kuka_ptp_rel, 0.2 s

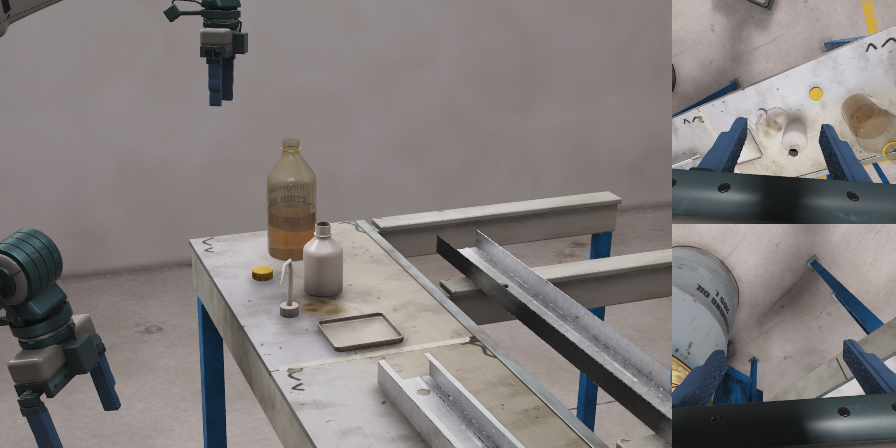R joints 40 0 81 7 -106 -5, 723 -212 1104, 24 11 -96, -14 99 8, 110. L joints 3 99 106 104 -88 33, 448 548 1304, 3 -10 -99, -29 95 -11, 68. Torso joints 942. Camera 1484 -1106 1771, -41 84 -34, 90 44 0

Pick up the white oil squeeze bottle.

R: PTP_REL {A1 -3.69, A2 -0.17, A3 4.73, A4 2.81, A5 5.36, A6 -1.98}
L: PTP_REL {A1 -1.53, A2 -0.54, A3 -1.56, A4 1.23, A5 2.67, A6 5.72}
